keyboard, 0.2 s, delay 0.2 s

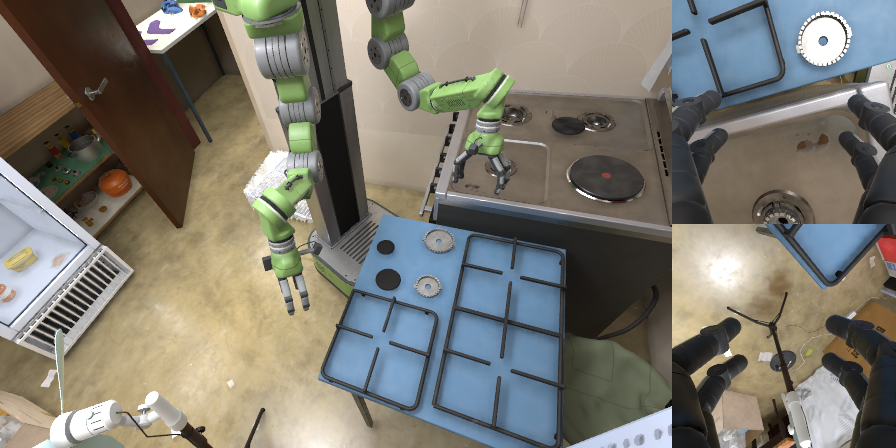R -229 772 414, -3 93 -37, 38 -33 -87, 69, tips 18 -43 147, 18 42 147, -18 42 147, -18 -42 147. L 290 748 720, -8 95 -31, -77 14 63, 104, tips 18 60 146, 18 -59 147, -18 -59 147, -18 60 147. Base. Camera 1659, -12 76 63, 99 16 0

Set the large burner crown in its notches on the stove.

L> a29 f29 s14 i1 e4 j3
